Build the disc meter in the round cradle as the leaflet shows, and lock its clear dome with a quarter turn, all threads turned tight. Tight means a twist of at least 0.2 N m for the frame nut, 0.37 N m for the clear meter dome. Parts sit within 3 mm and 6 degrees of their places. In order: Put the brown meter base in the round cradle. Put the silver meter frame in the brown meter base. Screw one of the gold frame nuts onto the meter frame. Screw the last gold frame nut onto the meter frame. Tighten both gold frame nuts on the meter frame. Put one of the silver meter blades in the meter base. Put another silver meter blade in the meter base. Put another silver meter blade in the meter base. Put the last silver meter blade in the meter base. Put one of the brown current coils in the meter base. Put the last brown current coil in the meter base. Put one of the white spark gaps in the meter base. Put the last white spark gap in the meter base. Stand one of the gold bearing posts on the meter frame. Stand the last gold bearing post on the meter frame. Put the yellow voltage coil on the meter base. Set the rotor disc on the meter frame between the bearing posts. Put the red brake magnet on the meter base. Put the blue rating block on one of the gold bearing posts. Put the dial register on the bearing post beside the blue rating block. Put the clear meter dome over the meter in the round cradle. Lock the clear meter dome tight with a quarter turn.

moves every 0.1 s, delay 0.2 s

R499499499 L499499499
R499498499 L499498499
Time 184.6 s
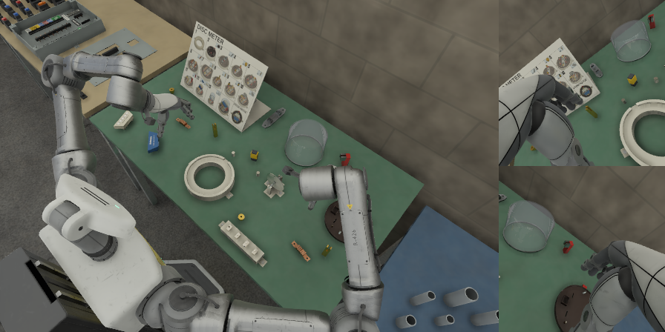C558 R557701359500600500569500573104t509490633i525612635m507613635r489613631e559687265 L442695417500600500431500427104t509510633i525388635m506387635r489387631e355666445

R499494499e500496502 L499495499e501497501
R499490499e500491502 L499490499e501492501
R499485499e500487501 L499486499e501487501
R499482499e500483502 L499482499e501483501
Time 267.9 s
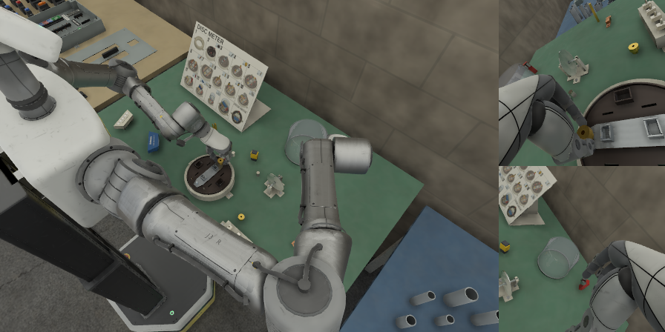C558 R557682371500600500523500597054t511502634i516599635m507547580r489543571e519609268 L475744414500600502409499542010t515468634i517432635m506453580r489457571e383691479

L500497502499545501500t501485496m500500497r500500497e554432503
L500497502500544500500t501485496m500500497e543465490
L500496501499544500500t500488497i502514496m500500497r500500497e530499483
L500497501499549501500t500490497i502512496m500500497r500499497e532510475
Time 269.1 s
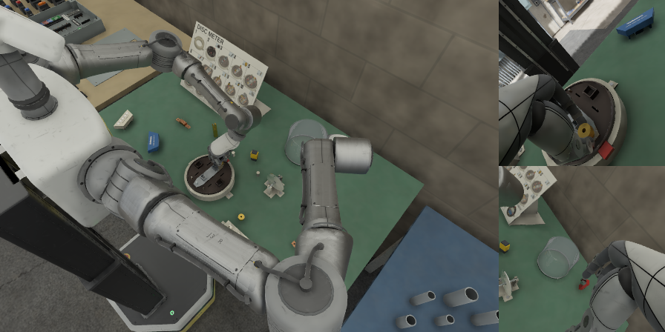C558 R558682371500600500523500597054t511502634i516599635m507547580r489543571e519609268 L476744415500600499594500534009t516466634i516431636m507451569r489454561e434658463

L498498501500461500500i500499500e483505520
L498499501500445500500i500499500
L498499500500440500500t500502500i500499500e464506537
L498499500500439499500
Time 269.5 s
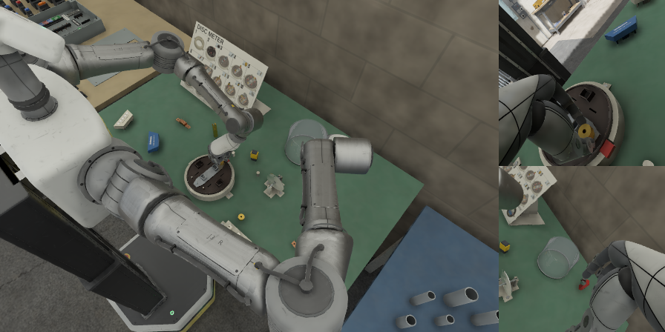C558 R558682371499600500523500597054t511502634i516599635m507547580r489543571e519609268 L476743415500600500591500542010t516467634i516429636m507452570r489454561e433658464

L498499500499439499500e456503537
L498499500499442499500
L499499500499447499500
L498499499499450499500e460514519
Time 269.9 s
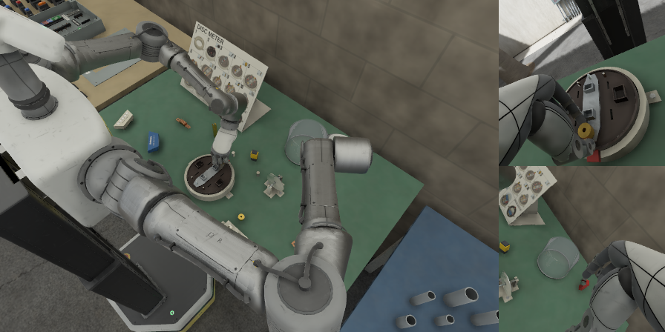C558 R557682371500600500523500597054t511502634i516599635m507547580r489543571e519609268 L476743415500600501525499597013t515469634i516428636m507452570r489454561e417660480

L498499498498451498500e451541510
L497499498498452498500
L497499498499449498500t500501500m500500502r500501504e449574481
L498499498500443498500m500500504r500501506
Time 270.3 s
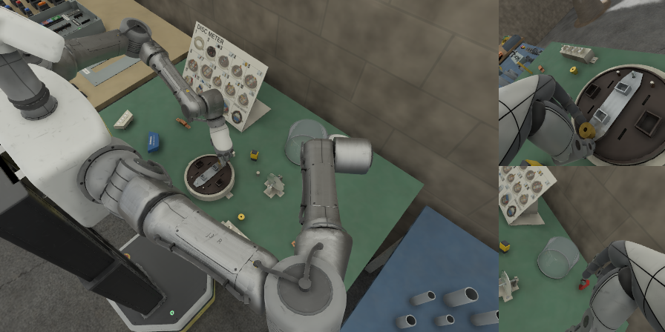C558 R558682371499600500523500597054t511502634i516599635m507547580r489543571e519609268 L476744415499600501452498588013t515469634i516428636m507452570r489454561e399666488

L499499499501439498500t500502500m500500504r500501506
L500499499501439499500r500501505
L499499500501454499500m500500502r500501504
L499499500501478499500m500500502
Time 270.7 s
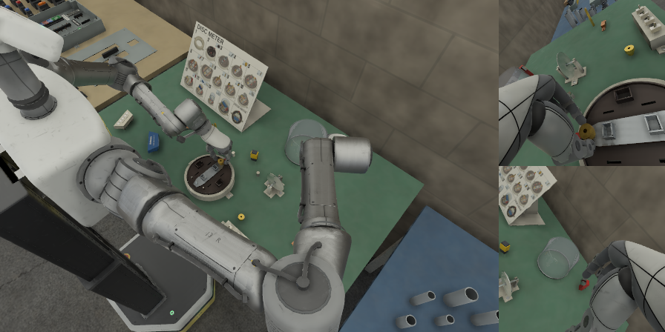C558 R557682371500600500523500597054t511502634i516599635m507547580r489543571e519609268 L476743415499600500403499525014t515470634i516428636m507453573r489455567e381698475

L499500501501494499500m500500502
Lm500500502
Lm500500502
Lm500500502
